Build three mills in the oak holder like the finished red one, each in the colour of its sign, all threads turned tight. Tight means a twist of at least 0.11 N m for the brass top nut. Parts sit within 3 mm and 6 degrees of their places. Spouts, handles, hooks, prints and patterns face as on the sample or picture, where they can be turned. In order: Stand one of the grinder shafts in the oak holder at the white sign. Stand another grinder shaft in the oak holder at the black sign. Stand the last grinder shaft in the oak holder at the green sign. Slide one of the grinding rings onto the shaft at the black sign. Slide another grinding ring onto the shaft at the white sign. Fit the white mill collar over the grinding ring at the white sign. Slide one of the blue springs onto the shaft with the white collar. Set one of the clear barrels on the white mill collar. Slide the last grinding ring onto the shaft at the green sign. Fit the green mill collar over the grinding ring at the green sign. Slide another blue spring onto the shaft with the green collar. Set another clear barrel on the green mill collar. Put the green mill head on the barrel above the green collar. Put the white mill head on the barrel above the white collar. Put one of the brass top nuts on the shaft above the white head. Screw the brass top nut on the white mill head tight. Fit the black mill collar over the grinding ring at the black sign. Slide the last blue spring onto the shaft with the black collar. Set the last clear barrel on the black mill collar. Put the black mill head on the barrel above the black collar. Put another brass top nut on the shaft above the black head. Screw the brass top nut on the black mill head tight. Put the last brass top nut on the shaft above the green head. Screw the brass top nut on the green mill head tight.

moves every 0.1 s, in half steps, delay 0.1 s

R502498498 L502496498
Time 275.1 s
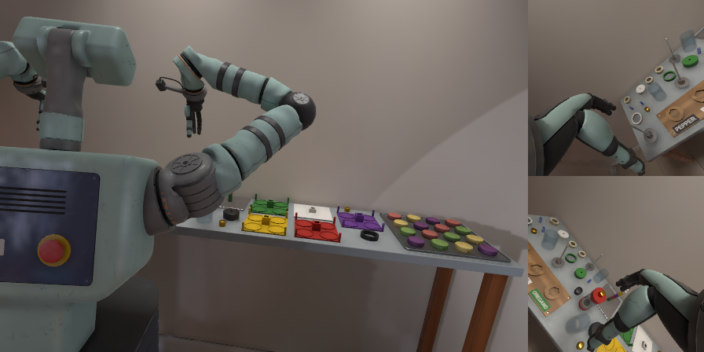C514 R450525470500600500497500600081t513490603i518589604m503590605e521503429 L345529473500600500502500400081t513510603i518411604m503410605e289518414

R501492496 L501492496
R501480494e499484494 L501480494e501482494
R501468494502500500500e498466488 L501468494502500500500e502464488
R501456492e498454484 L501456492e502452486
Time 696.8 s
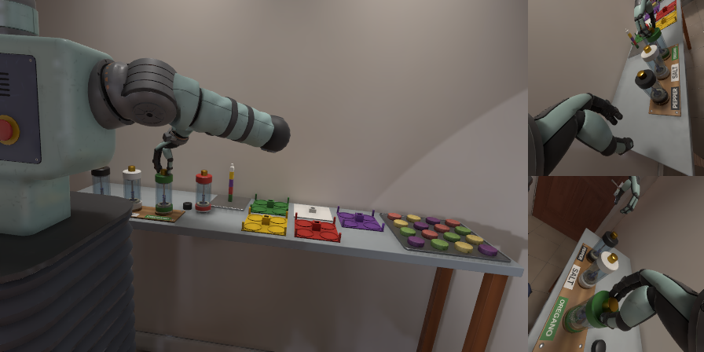C514 R424559485501600500408501539027t512519605i520559605m506559606e507517438 L332548492500600500428500431032t513483604i520438605m506438605e262474436

R500496498498398500500
R500496498498400502500
R500496498500410502500
R500496498500428500500
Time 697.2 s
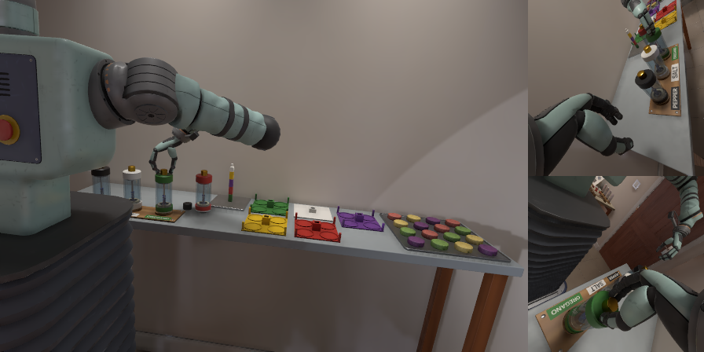C514 R424559485500600500406500467027t512519605i520559605m506559606e500518448 L332548492500600500428500431032t513483604i520438605m506438605e262474436

R499496496500458498500
hold
hold
R502498498500500500500
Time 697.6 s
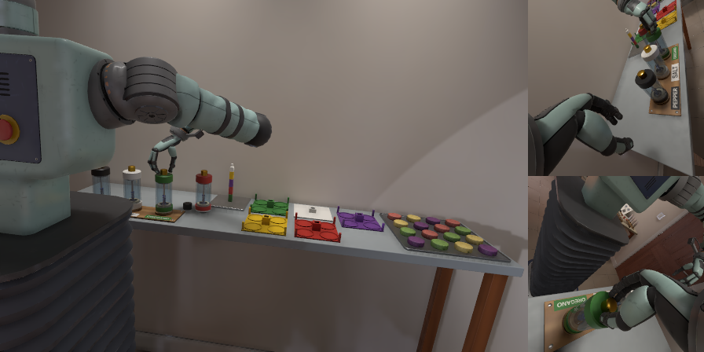C514 R424559485501600500413501450027t512519605i520559605m506559606e497517451 L332548492500600500428500431032t513483604i520438605m506438605e262474436

hold
Rt500504500i500498500m500496500
R502498498t500506500i500496500m500494500
R502500498500500502500i500496500
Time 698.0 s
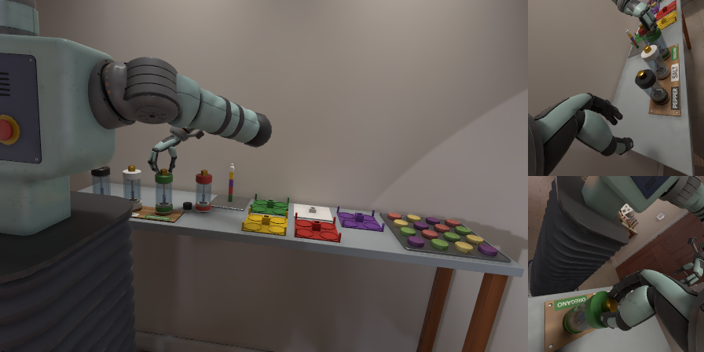C514 R424559485501600500414501450024t512521605i520558605m506558606e497518451 L332548492500600500428500431032t513483604i520438605m506438605e262474436

Rt500505500i500496500m500494500
R501498496t500502500i500496500m500494500
Rt501500500i500495500m500499499
R502498498t501503499i500499500m500498499
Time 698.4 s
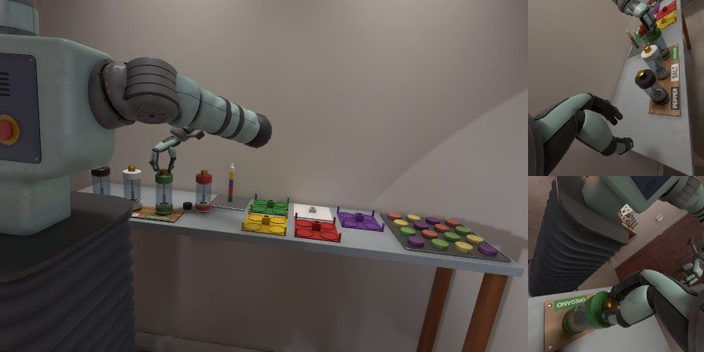C514 R424559485500600500414500450017t512524605i520554605m506553606e497518451 L332548492500600500428500431032t513483604i520438605m506438605e262474436

Rt501509497i499499499m499496498
R502498498500506500500t501514496i499498499m499494498
R502498498500528500500t501510498m499495498
R502498498500552500500
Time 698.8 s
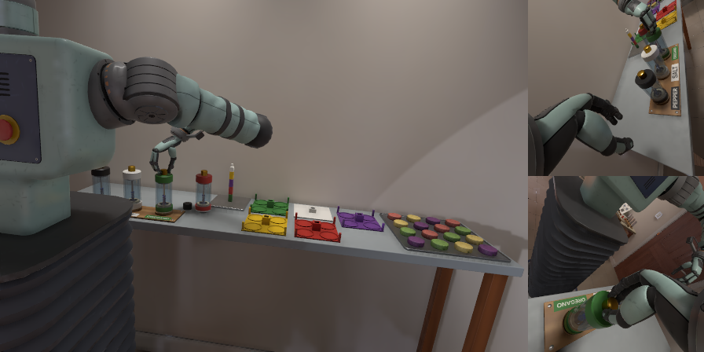C514 R424559485500600500411500454015t512525604i520554605m505553606e497518450 L332548492500600500428500431032t513483604i520438605m506438605e262474436

R502498498500572500500t501508498i500496499
R502498498500584500500t501510498m500494498
R502498498502588500500t501511497i499495499e535496457
R502498498502590500500t501512496i499495498m500493497
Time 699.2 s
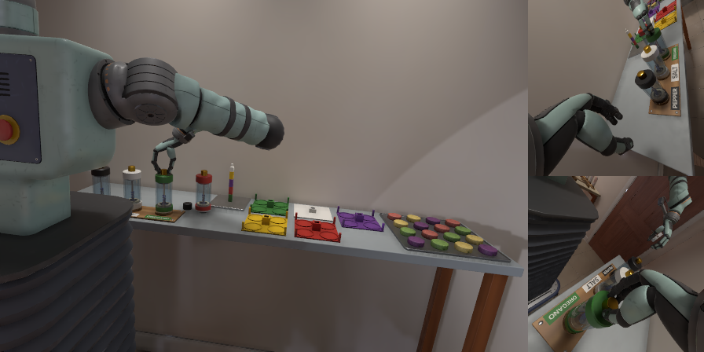C514 R424559485501600500401501517015t512526605i520554605m505553606e506517440 L332548492500600500428500431032t513483604i520438605m506438605e262474436

R500498498500590502500
R500498498500588502500e507506489
R500498498500588500500
R500496498500590500500
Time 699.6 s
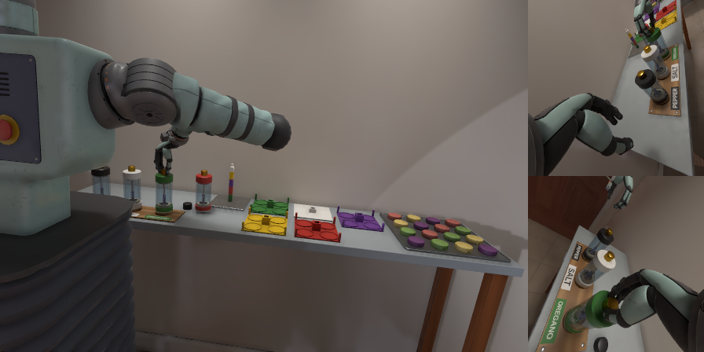C514 R424559485500600500433501575014t512526604i520553605m505553605e508518438 L332548492500600500428500431032t513483604i520438605m506438605e262474436

R500496498502580500500
R500496498502564500500
R500496500500538500500
R502496500500514500500t502509498i499496499m500495498
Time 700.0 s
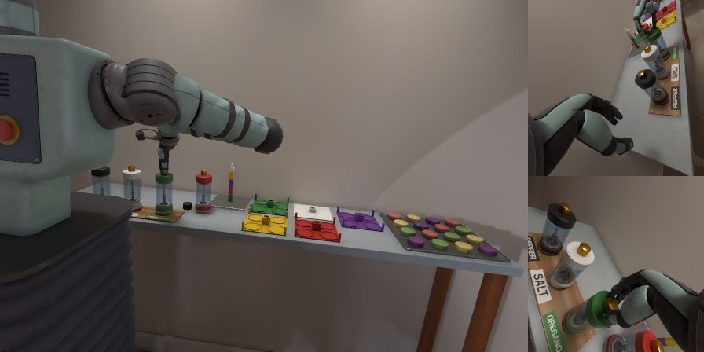C514 R424559485500600500473500596015t511526604i520553605m505553605e504520442 L332548492500600500428500431032t513483604i520438605m506438605e262474436

R502496498t501503500i500499500m500498500
Rt500499500i500501500m500501500
Ri500502500m500501500
Rt501498500i500502500m500502500
Rt501498500i500503500m500502500
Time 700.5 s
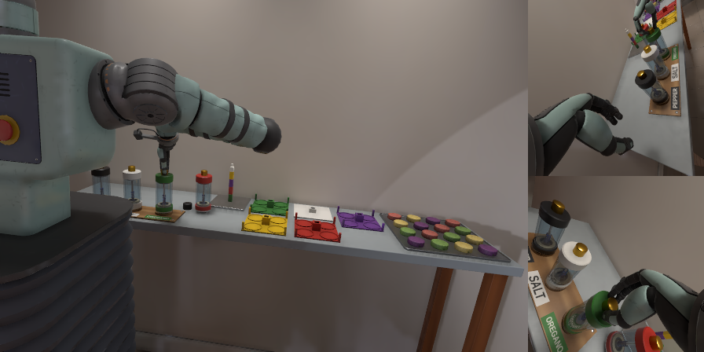C514 R424559485500600500476500597018t511524604i520555605m505554606e503520443 L332548492500600500428500431032t513483604i520438605m506438605e262474436

Rt501496500i500504500m500504500
R502498498i500502500
Rm500503500
Rm500502499
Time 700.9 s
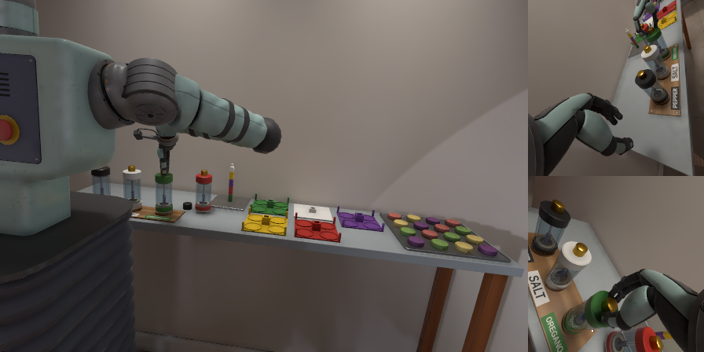C514 R424559485500600500476500597026t512520604i520558605m505558606e503520443 L332548492500600500428500431032t513483604i520438605m506438605e262474436

Ri500501500
Rt501500500
R500498498500496500500
R500498498500472500500
R502496498500446500500
R501496496500426500500
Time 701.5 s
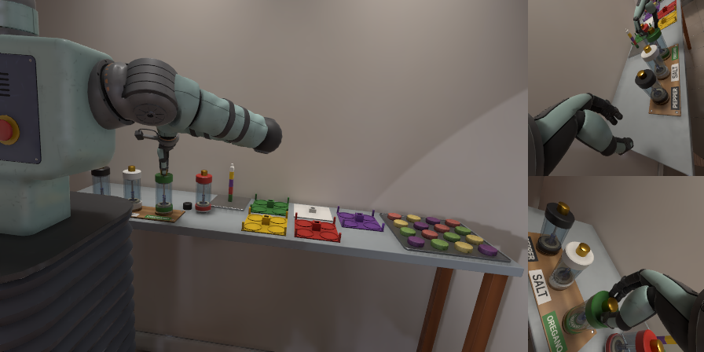C514 R424559485500600500461500592027t513520604i520559605m505560605e506519440 L332548492500600500428500431032t513483604i520438605m506438605e262474436

R501496496500416500500e521484477
R502496500500422502500
R500496500500436502500
R500496500500462502500
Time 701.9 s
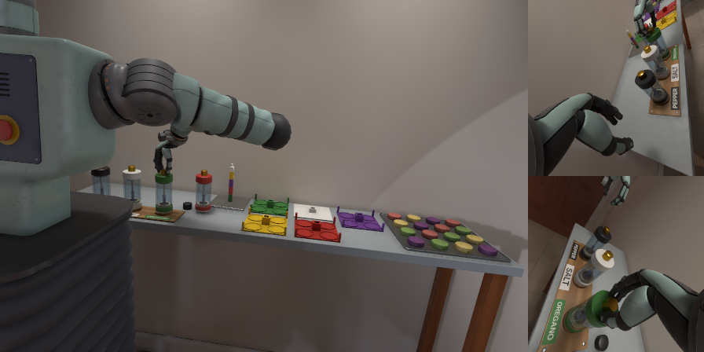C514 R425559485500600500417500557027t513520604i520559605m505560605e508515438 L332548492500600500428500431032t513483604i520438605m506438605e262474436

R500496498500486502500
hold
hold
R499498496500500498500t500503500i500498500m500498500
